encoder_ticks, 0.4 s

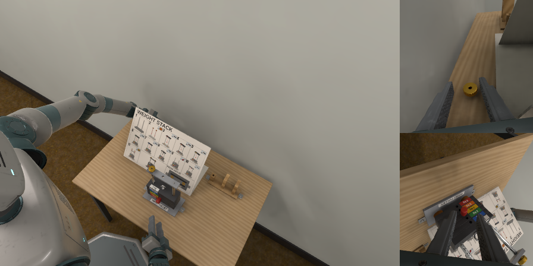R joints -4 40 -50 123 -144 32 -141, 352 -18 869, 34 78 -53, -32 63 71, 37. L joints 43 41 -93 33 11 51 -131, 672 398 767, 57 -68 -46, -76 -65 0, 50. Torso joints 875. Base. Camera 236 -337 2047, 38 42 -83, 82 -56 9
2006,2501,1484,3449,412,2411,446,37,2535,2510,992,2420,2177,2633,557,50,875,0,0,2048

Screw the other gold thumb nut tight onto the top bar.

2006,2501,1484,3449,412,2410,446,37,2532,2486,994,2383,2174,2641,556,17,876,0,0,2048
